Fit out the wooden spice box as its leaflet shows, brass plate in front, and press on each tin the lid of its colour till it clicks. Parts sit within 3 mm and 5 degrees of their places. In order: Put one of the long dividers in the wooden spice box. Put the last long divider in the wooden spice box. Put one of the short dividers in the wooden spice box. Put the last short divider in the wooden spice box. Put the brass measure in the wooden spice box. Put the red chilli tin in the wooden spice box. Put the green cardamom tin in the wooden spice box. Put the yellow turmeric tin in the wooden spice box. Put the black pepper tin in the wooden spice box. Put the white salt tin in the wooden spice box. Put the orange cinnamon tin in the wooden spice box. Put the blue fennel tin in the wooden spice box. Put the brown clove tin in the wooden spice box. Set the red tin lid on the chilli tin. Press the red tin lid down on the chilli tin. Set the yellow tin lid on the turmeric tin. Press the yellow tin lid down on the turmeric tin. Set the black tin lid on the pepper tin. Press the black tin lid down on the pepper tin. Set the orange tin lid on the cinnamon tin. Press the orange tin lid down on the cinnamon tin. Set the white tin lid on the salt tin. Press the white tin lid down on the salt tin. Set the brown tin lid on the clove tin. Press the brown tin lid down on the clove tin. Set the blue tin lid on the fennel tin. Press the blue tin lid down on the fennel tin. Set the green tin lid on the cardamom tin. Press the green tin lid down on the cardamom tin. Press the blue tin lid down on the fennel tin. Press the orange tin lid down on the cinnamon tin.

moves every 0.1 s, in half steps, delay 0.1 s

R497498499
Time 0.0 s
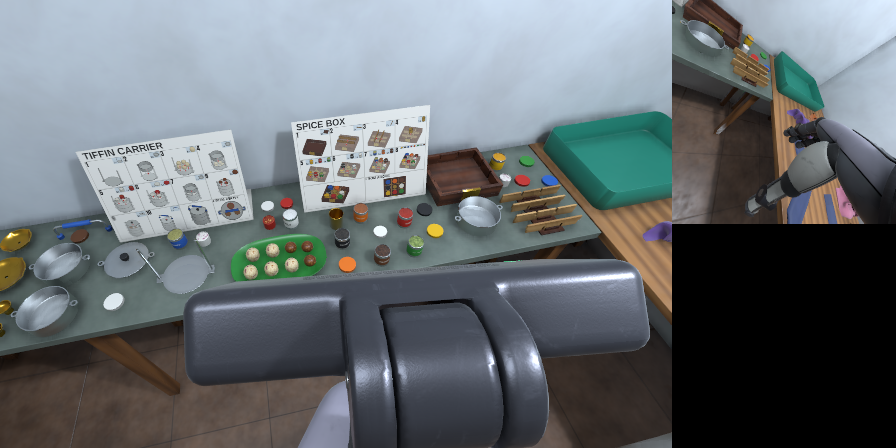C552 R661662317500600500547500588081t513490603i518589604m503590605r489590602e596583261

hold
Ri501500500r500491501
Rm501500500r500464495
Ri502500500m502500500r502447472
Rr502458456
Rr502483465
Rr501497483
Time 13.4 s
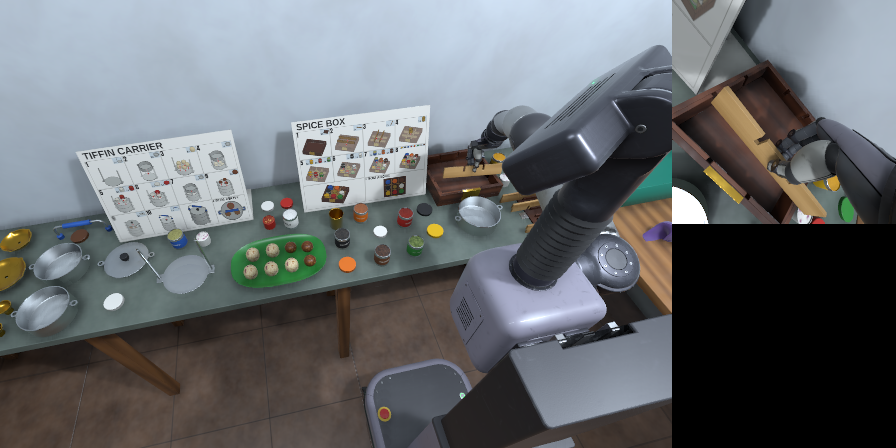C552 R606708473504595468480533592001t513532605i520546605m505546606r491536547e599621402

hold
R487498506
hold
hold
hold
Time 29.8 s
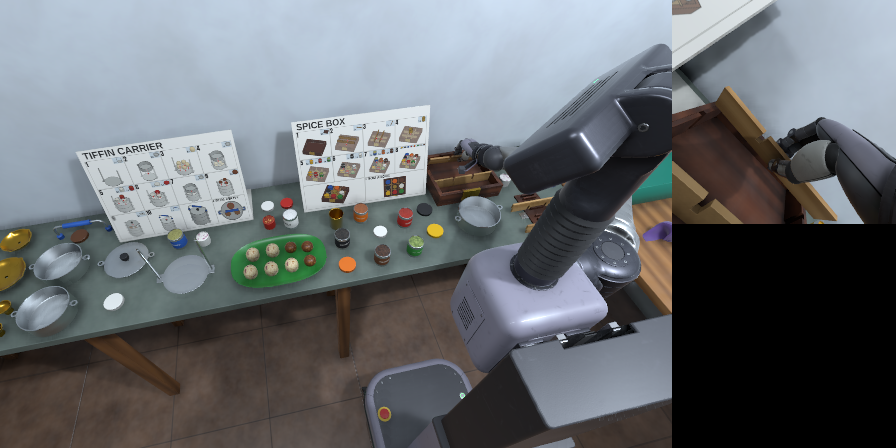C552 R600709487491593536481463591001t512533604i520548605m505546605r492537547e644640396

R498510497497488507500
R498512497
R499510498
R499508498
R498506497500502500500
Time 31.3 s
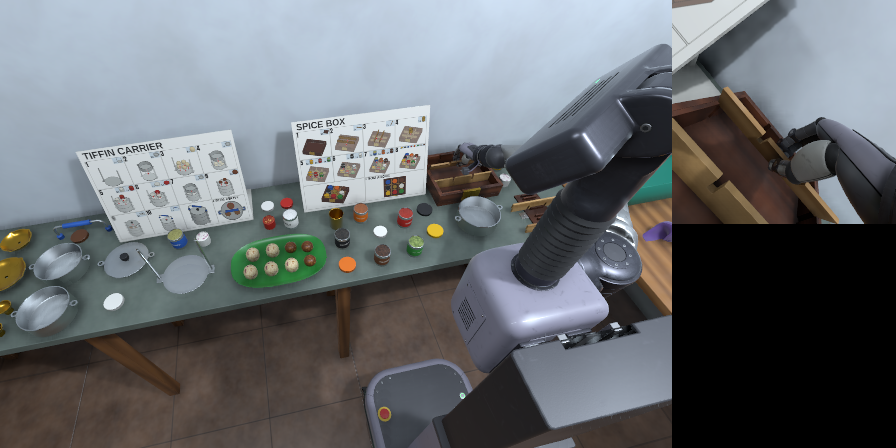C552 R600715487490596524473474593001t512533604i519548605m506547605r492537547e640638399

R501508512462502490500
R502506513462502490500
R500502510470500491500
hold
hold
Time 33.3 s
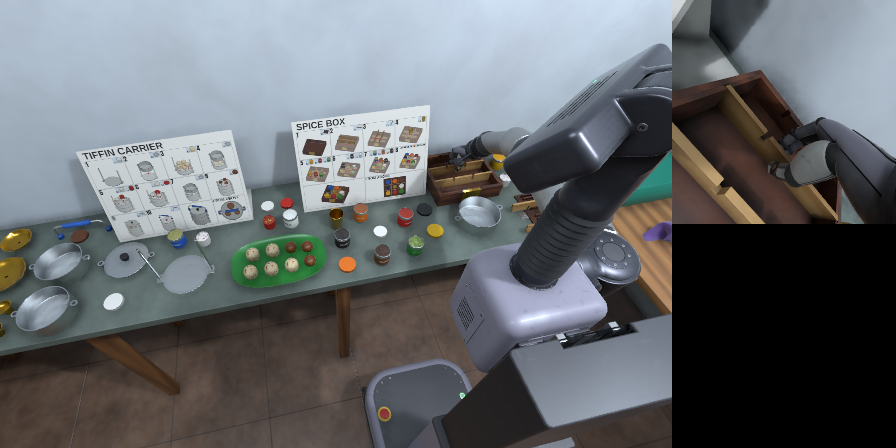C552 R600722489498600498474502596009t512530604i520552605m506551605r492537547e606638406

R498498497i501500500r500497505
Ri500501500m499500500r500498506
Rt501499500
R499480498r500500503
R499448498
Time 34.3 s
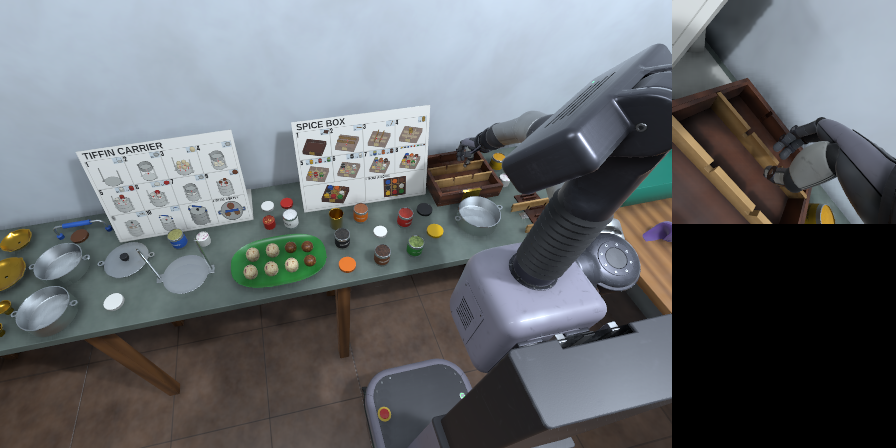C552 R605711484499600500475500597019t513524604i520556605m505555605r492534555e609623404

R594498400
R593500398500502500500
R594500400
R594502400
R597502400500502500500
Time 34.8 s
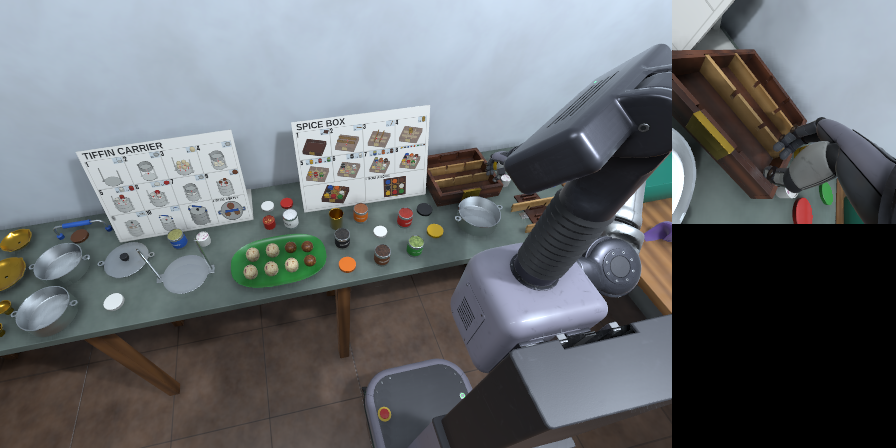C552 R625711464500600500476500597020t513523604i520556605m505555605r492534555e637612394

R597504400
R597504400498504501500
R595504399
R595504401498504501500
R589504407
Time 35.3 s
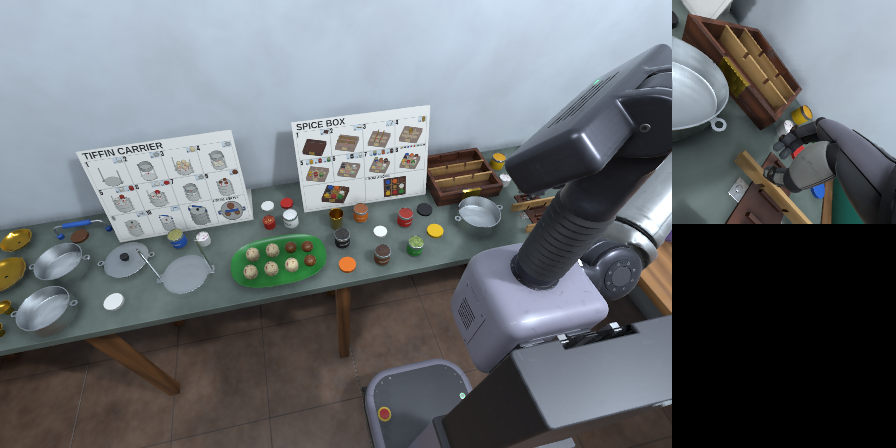C552 R644711446500600500478499598020t513523604i520556605m505555605r492534555e660611376

R582504415
R568502429499502498500
R551502443e515492458
R538500460e499484481
R525500473e493484497
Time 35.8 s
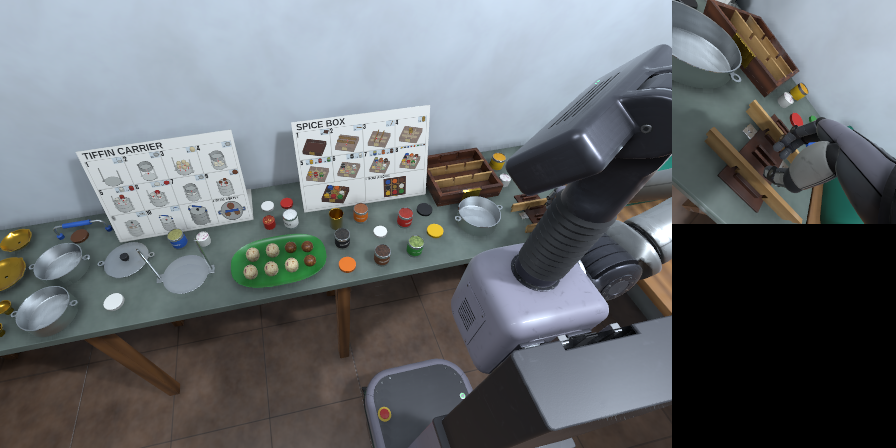C552 R660712429500600500479500598020t513523604i520556605m505555605r492534555e669612359

hold
hold
hold
hold
R498498501
hold
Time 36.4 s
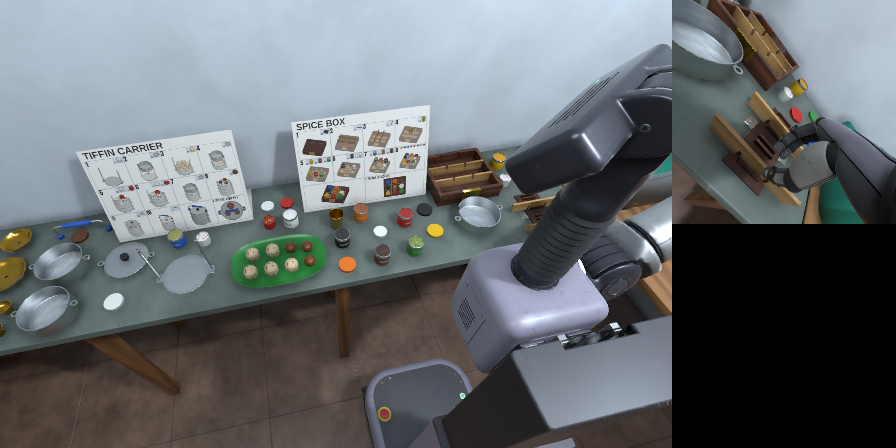C552 R663713426500600500479500598020t513523604i520556605m505555605r492534555e669610359

hold
R498512501
R498528501
R498548501
R500558500t500504500i500497500m500496500
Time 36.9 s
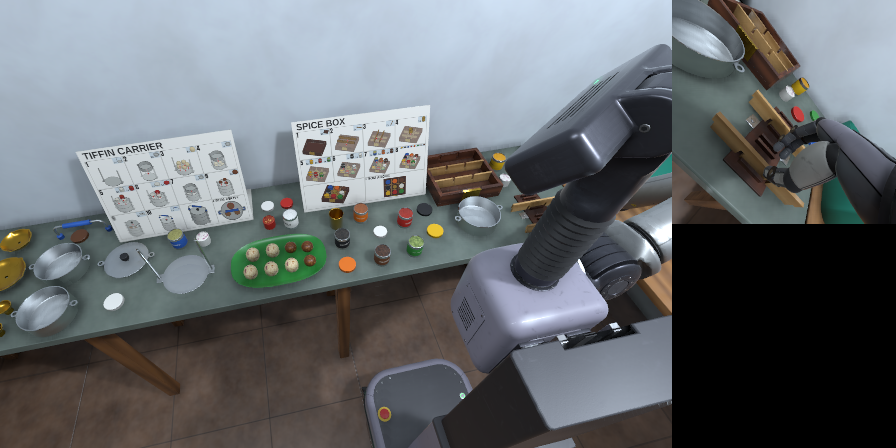C552 R663714426500600500479500598020t513523604i520556605m505555605r492534555e669611359

R499548498t500505500i500496500m500495500
R500530500t500505500i500496500m500495500
Rt500505500i500496500m500495500
Rt500504500i500496500m500495500
R497500499t500504500i500495500m500495500
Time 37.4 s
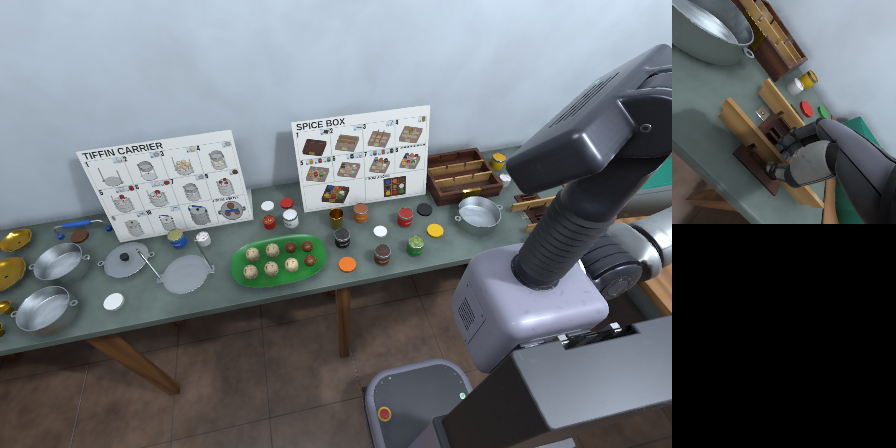C552 R663723426500600500479500598009t513529605i520551605m505549605r492534555e674621357

Rt500505500i500495500m500495500
Rt500499500i500495500m500500499
Rt500502499i500497500m500498499
Rt501508497i500498499m500496498r500500499
Rt501514496i499497498m500494498r500500497
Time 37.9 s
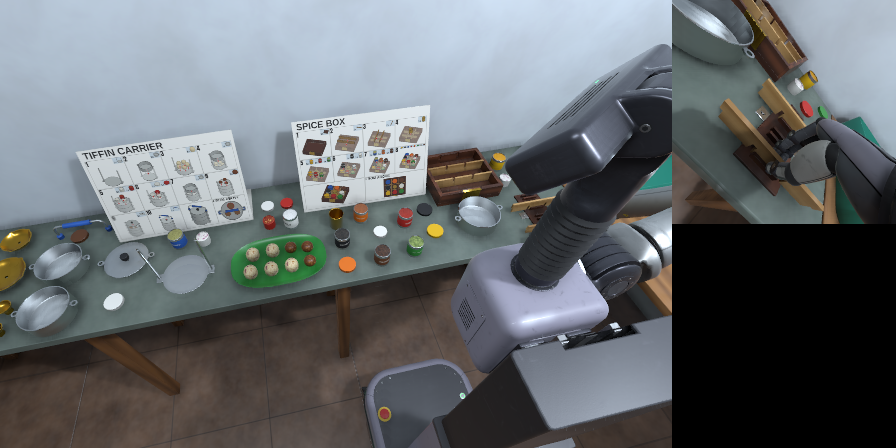C552 R663723426500600500479500598003t513530605i520546606m505546605r492534555e674621357

Rt501516495i499495497m499493497
Rt501514495r500500498
Ri498493497m499492496r500500498
Rr500500498
R498498501r500500498
hold
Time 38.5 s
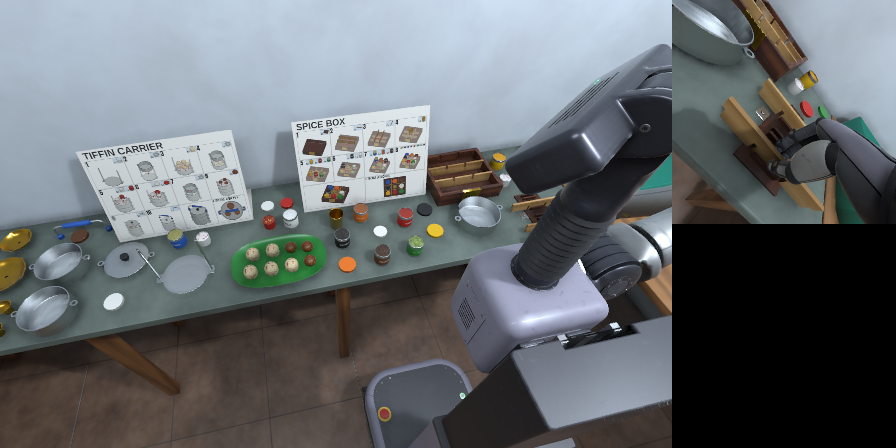C552 R663723426500600500479500598001t513532604i520547605m505546606r492534551e674622357

Rr500500498
R497498499
hold
Rr500501498
hold
R497490499
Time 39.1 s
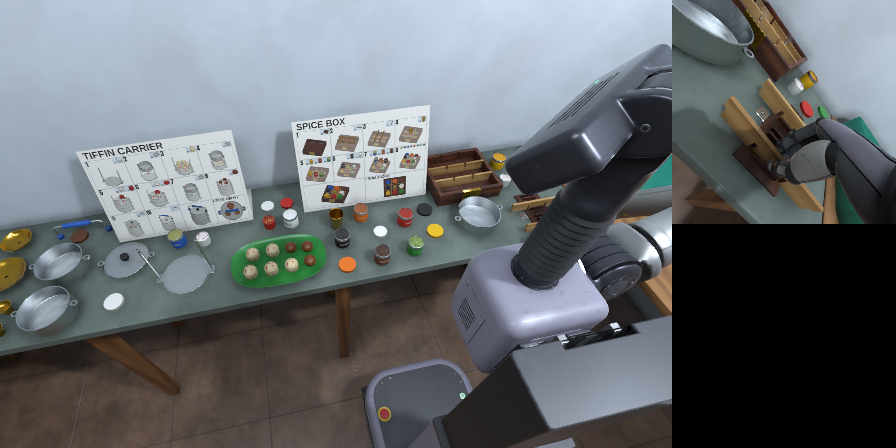C552 R663723427500600500479500598001t513532604i520547605m505546606r492534548e674621357

R497476499
R496466501500502500500
R492466506498506501500
R487468506498510501500
R487470509500514500500e494478502
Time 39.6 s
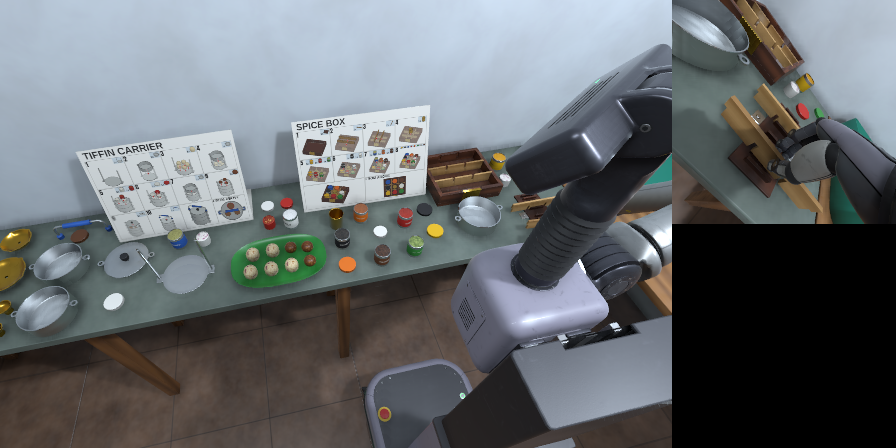C552 R663719427500600500480500598001t513532604i520547605m505546606r492535547e672617358

R484470509502514499500e484470509
R477468513499520498500e473460524
R467466520497530499500e454446546
R454464532493540500500e436438566
R449472535491546501500e422444577
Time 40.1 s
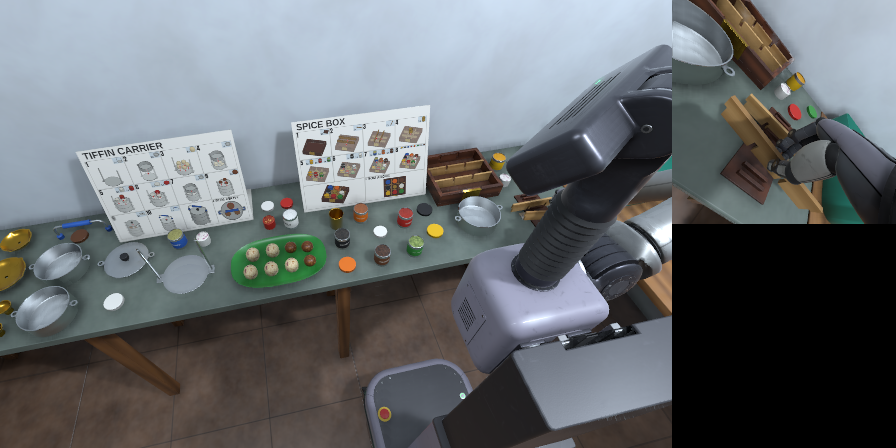C552 R660713429500600498492502600001t513532604i519547605m505546606r492535547e668610361

R447478536488548501500e411450583
R446484534489548502500e399456583
R446486534488548503500e387462582
R446490534488548503500
R449492535488546503500
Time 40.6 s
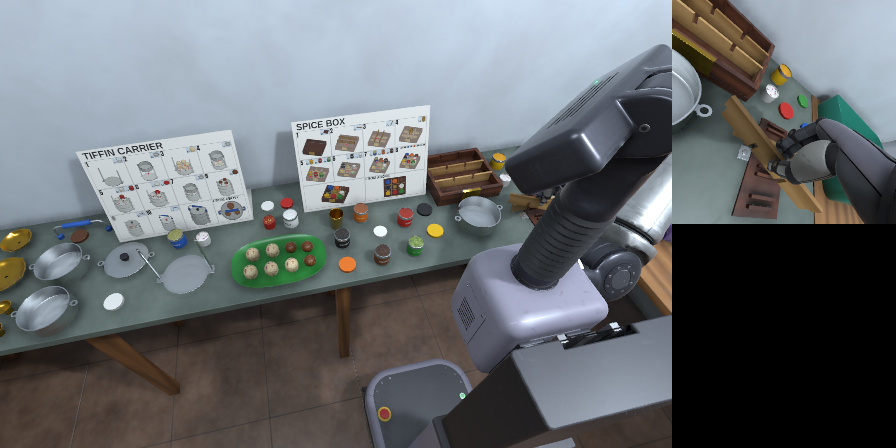C552 R650708436497600491525509596001t513532604i519547605m505546606r492535547e650600377

R449494532489544505500
R450496534492544506500e268518576
R452496535492544506500e243558564
R447496539493544505500e258588542
R442496539492544506500
